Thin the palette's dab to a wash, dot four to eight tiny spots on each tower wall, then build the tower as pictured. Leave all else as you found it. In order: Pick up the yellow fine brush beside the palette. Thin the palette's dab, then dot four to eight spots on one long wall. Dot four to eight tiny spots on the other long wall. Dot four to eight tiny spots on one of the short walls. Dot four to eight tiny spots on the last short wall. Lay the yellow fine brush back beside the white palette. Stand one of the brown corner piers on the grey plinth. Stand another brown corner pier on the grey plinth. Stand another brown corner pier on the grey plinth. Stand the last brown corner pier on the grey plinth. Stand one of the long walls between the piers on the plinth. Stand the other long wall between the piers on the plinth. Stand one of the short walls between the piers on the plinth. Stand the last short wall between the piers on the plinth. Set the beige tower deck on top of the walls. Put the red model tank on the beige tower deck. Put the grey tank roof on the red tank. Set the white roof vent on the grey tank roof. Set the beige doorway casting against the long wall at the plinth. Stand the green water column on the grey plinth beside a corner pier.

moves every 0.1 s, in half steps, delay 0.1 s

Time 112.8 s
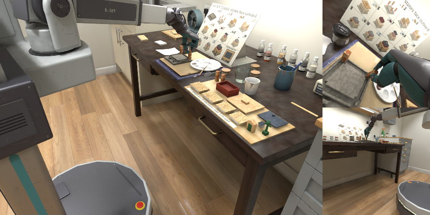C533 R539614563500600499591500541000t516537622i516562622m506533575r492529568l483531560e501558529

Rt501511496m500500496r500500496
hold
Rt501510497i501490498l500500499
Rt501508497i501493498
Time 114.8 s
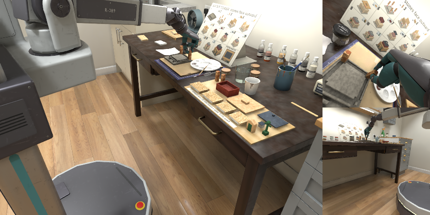C533 R539614563500600499591500541000t516535622i516564622m507534579r492530571l482530564e501558529

R504488495m500501504r500501503l500501502
R509478484i500502500m500501503l500501502
R516472468m500501503r499501504l500501505
R527470442m500501503
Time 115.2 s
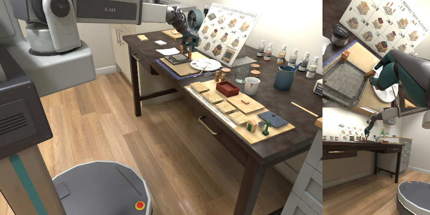C533 R540611562500600499591500541009t515527622i515569623m507535583r492530574l482531566e501556528

R536474420l500501502
R546484400500498500500m499501502r500501501l500501502
R552494387
R554500382m500501501
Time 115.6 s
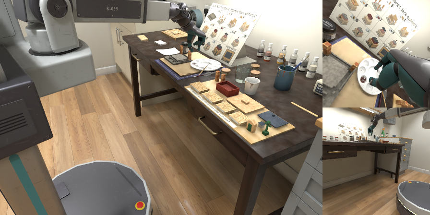C533 R547606547500600500591500542010t515527622i515568623m507536586r491531578l482532569e506552514

R553500379500498500500
R552502381
R553504383
R548506396
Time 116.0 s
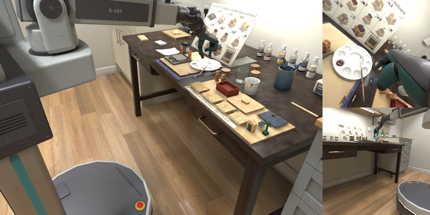C533 R558606522500600500590500543011t515527622i515568623m507537586r491532578l482533570e514551492

R539506412
R528506438
R518504462500500500500
R510502482
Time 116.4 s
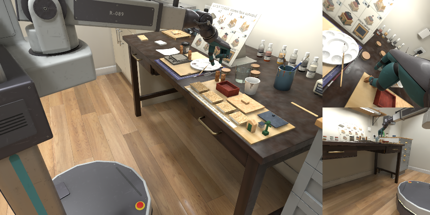C533 R566607503500600500590500543011t515527622i515568623m507537587r491532578l482533570e521552476

R504502495
hold
hold
hold
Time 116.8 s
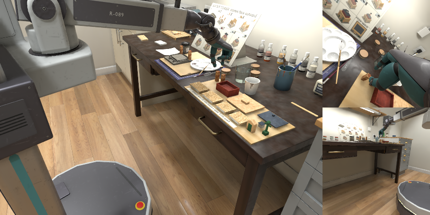C533 R567607501500600500590500544011t515527622i515568623m507537587r491532578l482533570e522553474

hold
hold
R501500503
hold
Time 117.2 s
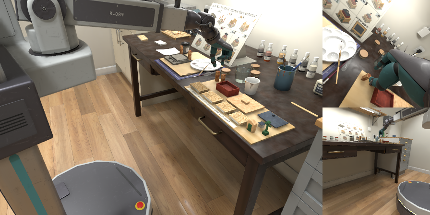C533 R567607501500600500590500543011t515527622i515568623m507537586r491532578l482533570e522553474

hold
hold
R500508500
R500516500
